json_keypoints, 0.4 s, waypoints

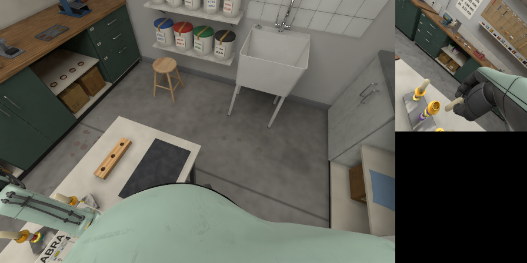R 413 476 295, 6 1 -100, 61 79 5, 12, tips 20 39 149, 31 72 150, 8 69 150, -13 49 72. Base. Camera 97 -23 878, 53 -18 -83, -32 -95 0
{"arm": {"points": [405.8, 475.1, 414.4, 403.7, 463.3, 293.9, 423.3, 488.8, 295.4], "thumb": [20.1, 38.9, 149.0], "index": [30.6, 71.5, 149.6], "middle": [8.3, 68.9, 150.0], "ring": [-13.2, 49.4, 71.9]}, "base": [0.0, 0.0, 0.000]}

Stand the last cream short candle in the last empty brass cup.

{"arm": {"points": [385.5, 492.9, 417.9, 379.3, 485.3, 297.9, 391.4, 501.2, 298.0], "thumb": [19.8, 43.6, 148.0], "index": [30.1, 71.5, 149.9], "middle": [8.1, 65.3, 148.3], "ring": [-13.2, 49.4, 71.8]}, "base": [0.4, -0.1, 0.000]}
